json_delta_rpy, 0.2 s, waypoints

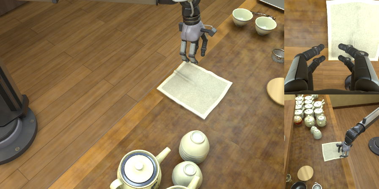R 286 1130 59, 18 20 -96, 75 -66 0, 36, tips 18 -26 147, 18 26 147, -18 26 147, -18 -26 147. Camera 1017 854 791, -61 6 -79, 9 100 1

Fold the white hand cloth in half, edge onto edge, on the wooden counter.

{"arm": {"position": {"x": -1.2, "y": -1.0, "z": -1.0}, "rotation": {"roll": -0.5, "pitch": 0.5, "yaw": -1.5}, "thumb": {"thumb_x": 0.0, "thumb_y": -0.1, "thumb_z": 0.0}, "index": {"index_x": 0.0, "index_y": 0.3, "index_z": 0.1}, "middle": {"middle_x": 0.0, "middle_y": 0.5, "middle_z": 0.1}, "ring": {"ring_x": 0.0, "ring_y": 0.1, "ring_z": 0.1}}}
